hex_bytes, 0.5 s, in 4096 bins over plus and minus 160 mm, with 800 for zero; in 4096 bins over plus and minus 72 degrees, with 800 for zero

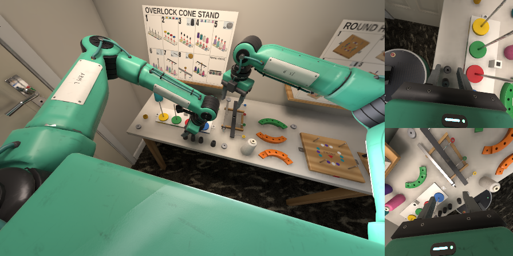R 172 396 432, -1 100 -1, 70 0 -71, 69. L -35 521 358, -45 88 13, 28 0 96, 42. Base. Camera 587, 0 81 58, 100 0 0

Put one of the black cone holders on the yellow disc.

8008008008008008005E67178109B28008008009EB800800800
